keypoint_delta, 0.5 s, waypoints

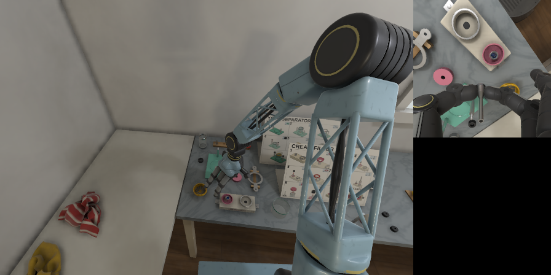R 104 788 539, -8 100 1, -80 -6 -59, 8, tips 0 -19 157, 30 95 175, 0 13 160, -30 108 170. Base. Camera 1737, 0 68 73, 100 0 0

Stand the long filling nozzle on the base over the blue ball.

R498530443493499495506500505t500505498i500500500m500492496r500501500 B500500500
